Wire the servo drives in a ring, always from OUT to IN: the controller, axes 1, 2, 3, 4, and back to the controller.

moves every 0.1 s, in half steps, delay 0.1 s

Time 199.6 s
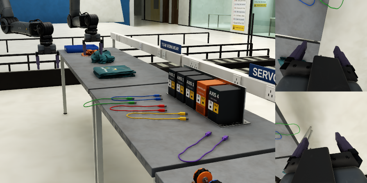C515 R373590714500600500405500468094e305535773 L427582788500600500405500468094e386533868

hold
B500499501
B501497505
B503495510
B505492516
B506489521
B508486525
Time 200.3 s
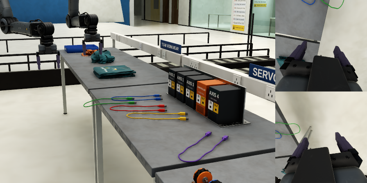C515 R375590713500600500406500465094e304535769 L426582789500600500406500465094e381533867

B509484530
B511482535
B512480540
B513477544
B515475548
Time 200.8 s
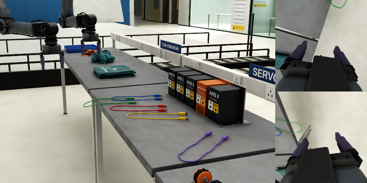C515 R381590711500600500411500454094e305535759 L423582792500600500411500454094e370533865

B516473552
B518471557
B519469561
B520467564
B521466566
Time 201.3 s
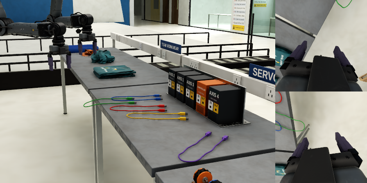C515 R393590708500600500422500437094e308535740 L417582796500600500422500437094e350533857

B522464570
B523463573
B524462575
B525460578
B526459580
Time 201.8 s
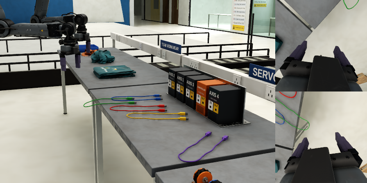C515 R408590709500600500442500418094e317535716 L407582800500600500442500418094e327533840

B526459582
B527458583
B527457584
B528457584
B528457585
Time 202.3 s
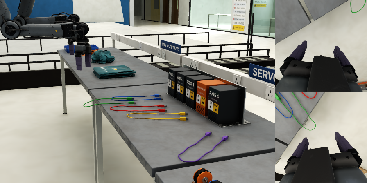C515 R426590715500600500473500404094e341535690 L395582801500600500473500404094e304533808

B528457586
B528457586
B527457585
B527457584
B527458583
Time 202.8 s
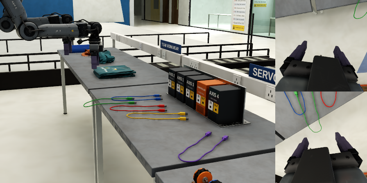C515 R440590727500600500506500400094e368535675 L383582798500600500506500400094e295533775

B527458582
B526459580
B525460578
B524461576
B523463574
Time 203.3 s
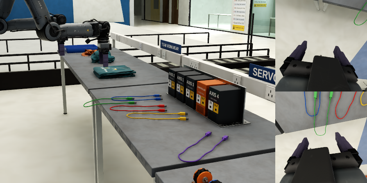C515 R450590742500600500536500407094e397535670 L374582792500600500536500407094e296533744

B523464571
B522465568
B520467565
B519469562
B518470558
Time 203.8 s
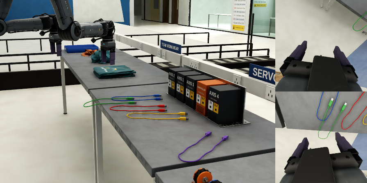C515 R454590756500600500559500419094e420535673 L367582784500600500559500419094e305533718

B517472554
B515474550
B514476546
B513479541
B511481536
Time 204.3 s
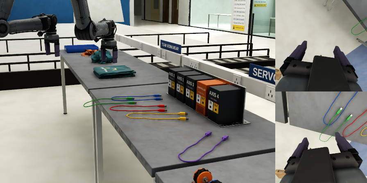C515 R455590767500600500574500432094e437535679 L364582778500600500574500432094e315533702

B509483532
B508486527
B508491522
B507495517
B506497513
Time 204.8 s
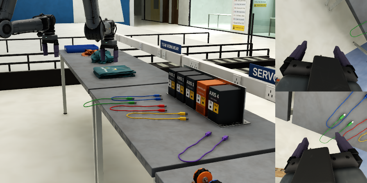C515 R454590773500600500580500440094e444535683 L363583775500600500580500440094e321533695

B503498507
hold
hold
hold
hold
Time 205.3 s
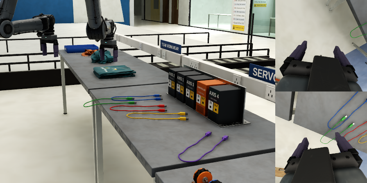C515 R453590775500600500582500442094e446535685 L362582775500600500582500442094e322533695

R500502500 L500502500
R500510500e500508500 L500508500e500508500
R500520500e500522500 L500520500e500522500
R500534500e500536500 L500534500e500536500
R500544500e500542500 L500544500e501542498
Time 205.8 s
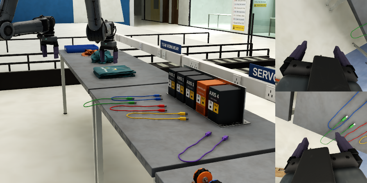C515 R453595775500600500582500442094e446539685 L362587775500600500582500442094e322538694

R500554500e500542500 L500554500e504542498
R500548500e500540500 L500548500e501540498
R500540500e500540500 L500540500e500540500
R500538500e500540500 L500538500e500540500
R500540500e500540500 L500540500e500540500
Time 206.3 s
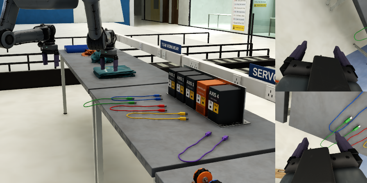C515 R453608775500600500582500442094e446550685 L362600775500600500582500442094e322549694

R500540500e500540500 L500542500e500540500
R500540500e500540500 L500540500e500540500
R500538500e500540500 L500538500e500540500
R500540500e500540500 L500538500e500540500
R500538500e500540500 L500538500e498540499
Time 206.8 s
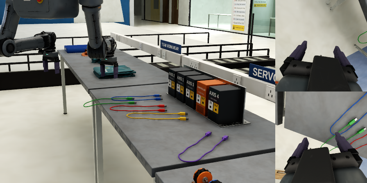C515 R453619775500600500582500442094e446561685 L362611775500600500582500442094e322560694

R500538500e500540500 L500540500e498540499
R500536500e500540500 L500538500e497540501
R500530500e500540500 L500530500e496540502
R500518500e500530500 L500516500e496530502
hold
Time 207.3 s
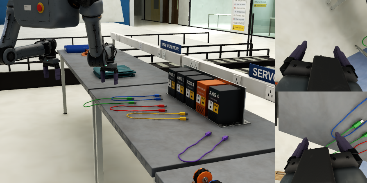C515 R453627775500600500582500442094e446570685 L362619775500600500582500442094e322569694

hold
hold
hold
hold
R509500489501504498460
R522502474502510497460
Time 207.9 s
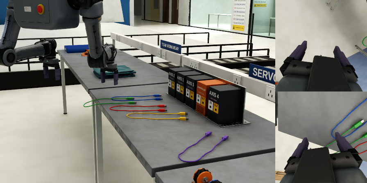C515 R453627775500600500581500442094e446572684 L362619775500600500582500442094e322570695

R541504450503516492460
R558504435504522491500
R566504426504526491500
R569504423505528489500
R567504422505528489500
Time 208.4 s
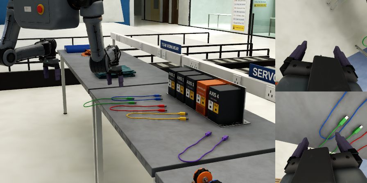C515 R467628759508600503569497427090e452577665 L362619775500600500582500442094e322570695

R567504422505526489460
R569504423505526489465
R569504423506528487500
R569504423506528487500
R569504423505528489500
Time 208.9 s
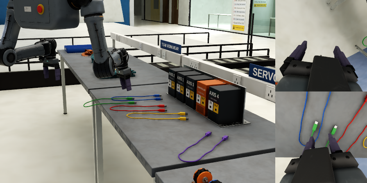C515 R484629740519598505549495413042e458577648 L362619775500600500582500442094e322570695

R569504423505528489500
R567504422505526489500
R567502422505526489500
R567502422505528489500
R570504421505528489500
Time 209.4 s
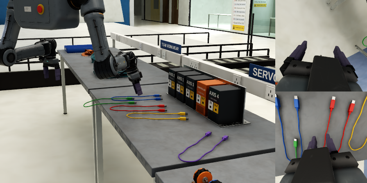C515 R502629718530595503525495403034e461573630 L362619775500600500582500442094e322570695

R568504420505528489500
R564502422505526489500
R560502429505524489500
R546502446504518491500
R530502465502512494500
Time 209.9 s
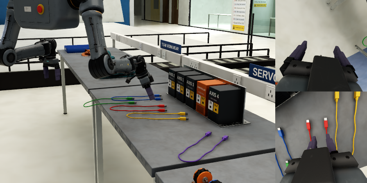C515 R521630695540591499497500400034e456569617 L362619775500600500582500442094e322570695

R515500484
hold
hold
hold
hold
R503508499
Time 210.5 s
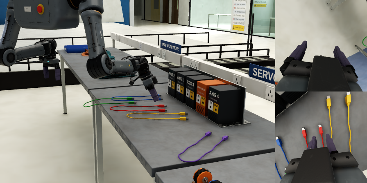C515 R524630692542591498494500400034e456569617 L362619775500600500582500442094e322570695

R507518500
R513530501e500504512
R516540501e500506514
R514534500e497508515
R509522501
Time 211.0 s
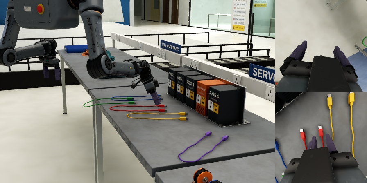C515 R527638692542591497494500400034e456571620 L362619775500600500582500442094e322570695

R504510500
hold
hold
hold
hold
R506514499500500500492
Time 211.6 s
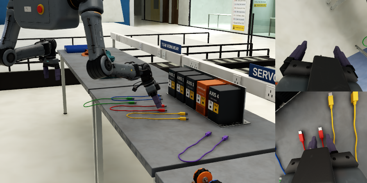C515 R528639692542591498494500400034e455571621 L362619775500600500582500442094e322570695

R513526499
R514526500
R512520500
R506512499
hold
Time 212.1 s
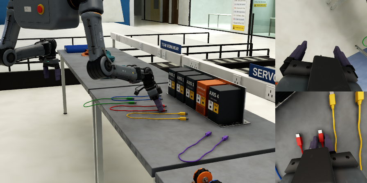C515 R531645692542591497494500400026e455572624 L362619775500600500582500442094e322570695

hold
R500500500500500500474
hold
hold
hold
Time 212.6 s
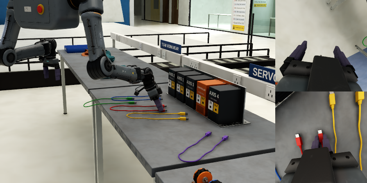C515 R531645692542591497494500400015e455572624 L362619775500600500582500442094e322570695

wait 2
R504484498500496500500
R512466493500492500500
R536454478500488500500
R561452463500482500500
R580460449500478500500
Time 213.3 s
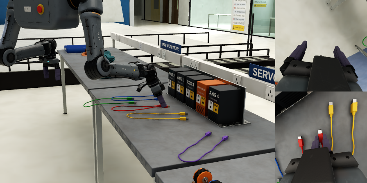C515 R538636687542591501503500400015e451573624 L362619775500600500582500442094e322570695

R588472445500478500500
R590480441500480500500e520508539
R590480441500478500500
R589480443500478500500
R583482451500480500500
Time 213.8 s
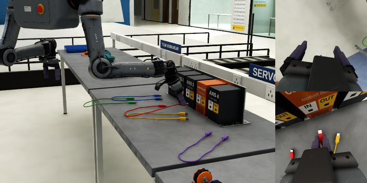C515 R560631673541591510522500403015e454575633 L362619775500600500582500442094e322570695

R568486472498486499500
R547492490498492499500
R522498500500496500500
hold
hold
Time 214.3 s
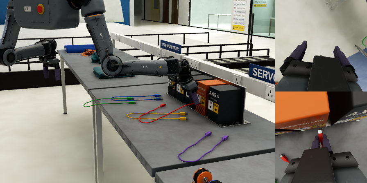C515 R573628668540591513532500405015e468573637 L362619775500600500582500442094e322570695

hold
hold
R508500503
R517500506
R522498507
R522498507
